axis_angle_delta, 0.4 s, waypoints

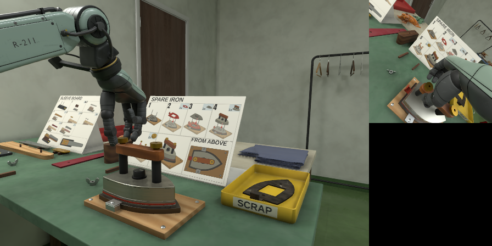R 617 -55 1006, 0 0 -100, 100 5 0, 45, tips 20 24 149, 30 88 150, 8 88 150, -13 48 80. Base. Camera 165 -450 1108, 89 44 -12, 44 -90 0

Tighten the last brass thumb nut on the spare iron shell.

position: 0.0 -0.1 -0.1; rotation: 0.45 0.06 -0.89 0.1; gripper: 3.4; thumb: 0.0 0.7 0.0; index: 0.0 -0.5 0.0; middle: 0.0 -0.6 0.0; ring: 0.0 0.0 0.0
base: 0.0 0.0 0.0
